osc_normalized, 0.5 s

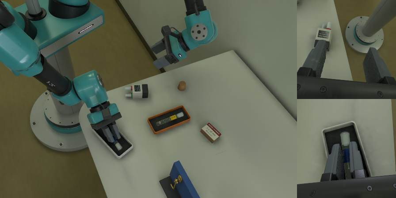R 641 -166 793, 76 -21 -62, -21 -98 7, 13. L 564 129 906, -53 -59 -61, -74 67 0, 64. Camera 966 -420 1599, -35 46 -82, 74 67 6

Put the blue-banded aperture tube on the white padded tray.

[0.000, 0.002, -0.002, 0.000, 0.000, 0.000, 0.43, 0.000, 0.000, 0.000, 0.000, 0.000, 0.000, -0.37]
